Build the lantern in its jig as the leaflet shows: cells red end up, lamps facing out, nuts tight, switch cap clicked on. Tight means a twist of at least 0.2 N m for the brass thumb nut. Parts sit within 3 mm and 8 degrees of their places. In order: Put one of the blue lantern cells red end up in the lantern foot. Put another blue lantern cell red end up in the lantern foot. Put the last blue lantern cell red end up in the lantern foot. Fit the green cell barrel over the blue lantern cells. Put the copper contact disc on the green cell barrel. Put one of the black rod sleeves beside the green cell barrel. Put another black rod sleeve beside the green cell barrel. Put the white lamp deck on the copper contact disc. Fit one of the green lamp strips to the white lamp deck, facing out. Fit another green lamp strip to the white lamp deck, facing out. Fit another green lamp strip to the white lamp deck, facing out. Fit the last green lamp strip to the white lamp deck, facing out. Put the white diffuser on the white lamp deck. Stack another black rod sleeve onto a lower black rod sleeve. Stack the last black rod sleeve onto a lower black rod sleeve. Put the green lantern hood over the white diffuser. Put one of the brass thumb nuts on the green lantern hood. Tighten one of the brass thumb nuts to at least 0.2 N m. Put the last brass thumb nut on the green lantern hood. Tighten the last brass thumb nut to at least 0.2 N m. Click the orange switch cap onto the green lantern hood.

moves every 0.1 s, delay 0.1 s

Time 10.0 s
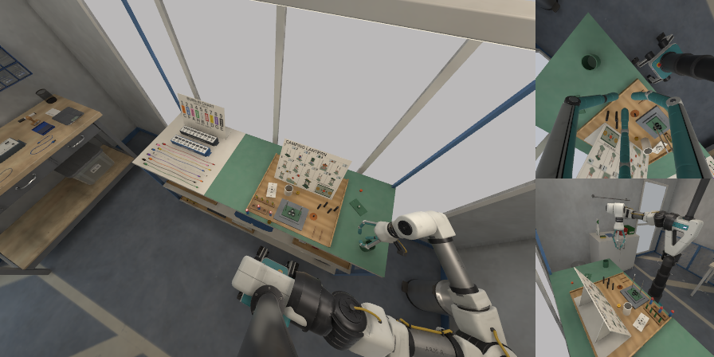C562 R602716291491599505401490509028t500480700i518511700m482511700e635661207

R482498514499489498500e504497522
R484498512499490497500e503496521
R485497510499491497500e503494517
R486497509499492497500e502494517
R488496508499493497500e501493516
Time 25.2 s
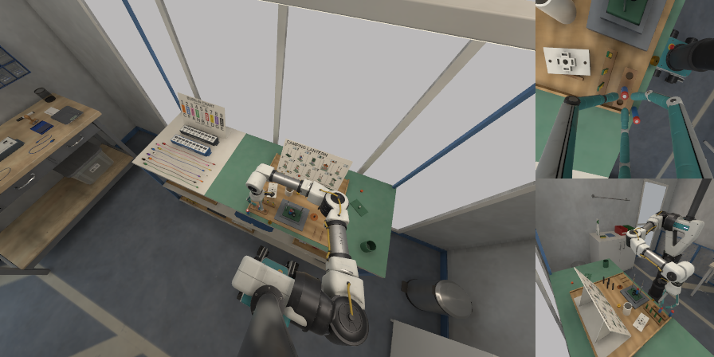C562 R479759345500600500442500419028t500480699i517510699m483510699e562678314

hold
hold
R500500499
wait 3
R500504499
R500510499
R500514499
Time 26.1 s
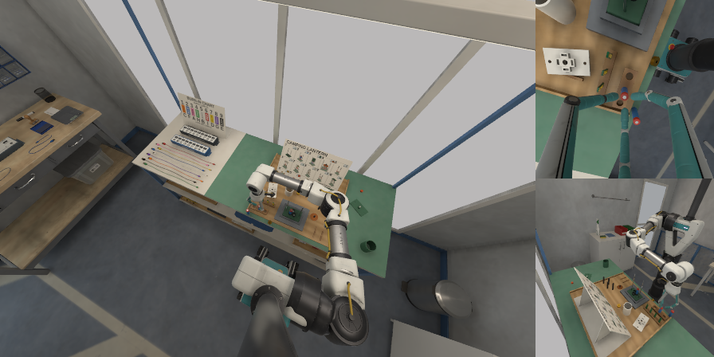C562 R480761345500600500442500419028t500480699i517510699m483510699e563679314

R500515499501500499500
R499512499
R499509499
R499505499500500500500
hold
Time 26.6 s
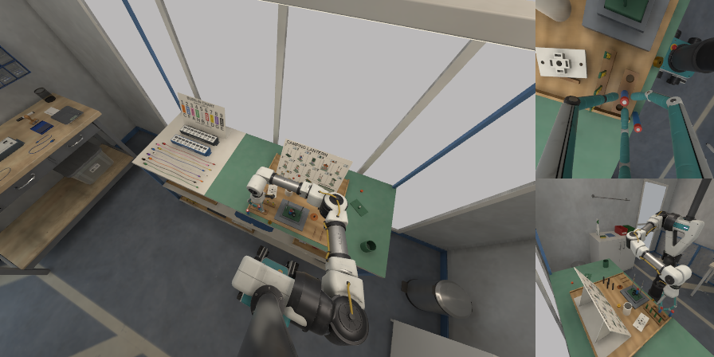C562 R480765345501600500442501419028t500480699i517510699m483510699e562681313

hold
hold
Rt500505500i497498500m503498500
hold
Rt500505500i497498500m503498500
Rt500505500i497498500m503498500
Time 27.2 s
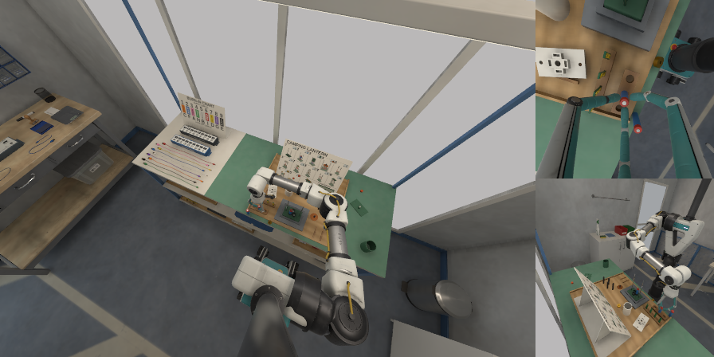C562 R480765345500600500442500419020t500485699i514508699m485508699e562681313

Rt500505500i497498500m503498500
Rt500505500i497498500m504498500
Rt500501500i499500500m501500500
Rt500505498i494497498m506496498
Rt500509496i489493495m511493495
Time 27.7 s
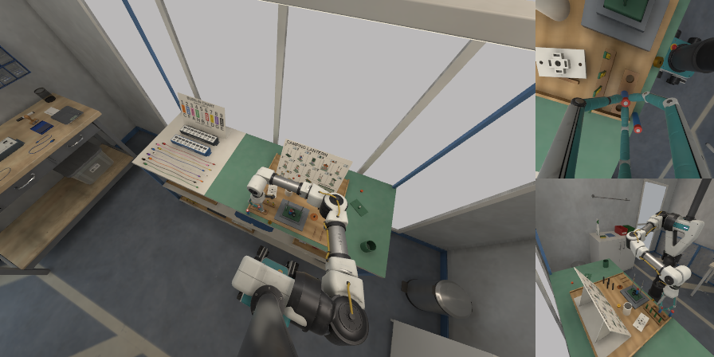C562 R480765345500600500442500419014t500489699i512508699m487508699e562681313

Rt500511495i486491494m514491494
R499496500t500510496
R499489500i487492495
R500477500500501500500t500509497m513492495
R502466499500502500500
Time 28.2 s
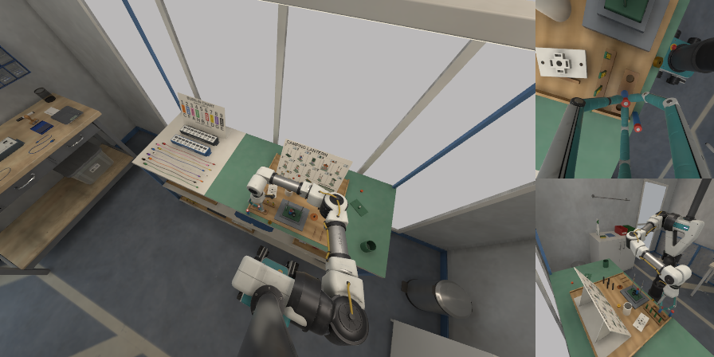C562 R480763345500600500442500419013t500490698i512507699m488507699e562680314

R509455498500504500500
R518447497500506500500
R526442497500507500500
R532441496500508500500
R536442495499509499500
